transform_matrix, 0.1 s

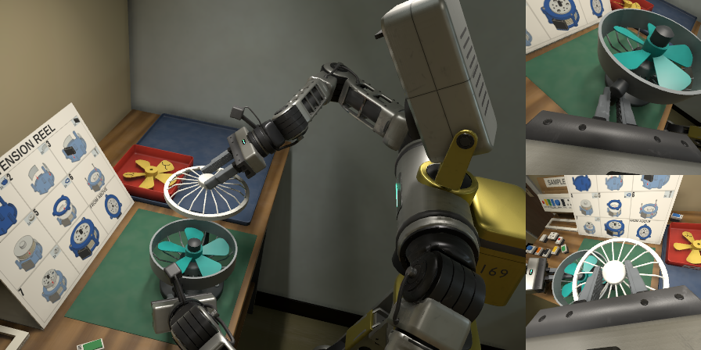R 489 -61 1078, 69 35 -63, 45 -89 0, 39. L 479 149 916, 42 -70 -58, -86 -51 0, 12. Base. Camera 259 761 1670, 12 -82 -56, -97 -22 12
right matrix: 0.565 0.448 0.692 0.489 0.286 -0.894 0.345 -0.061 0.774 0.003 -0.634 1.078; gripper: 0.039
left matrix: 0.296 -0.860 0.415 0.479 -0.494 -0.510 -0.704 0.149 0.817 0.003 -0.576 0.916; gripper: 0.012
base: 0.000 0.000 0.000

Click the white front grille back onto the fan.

right matrix: 0.549 0.498 0.671 0.483 0.317 -0.867 0.384 -0.008 0.773 0.001 -0.634 1.077; gripper: 0.029
left matrix: 0.292 -0.861 0.417 0.479 -0.496 -0.509 -0.704 0.148 0.818 -0.001 -0.575 0.914; gripper: 0.000
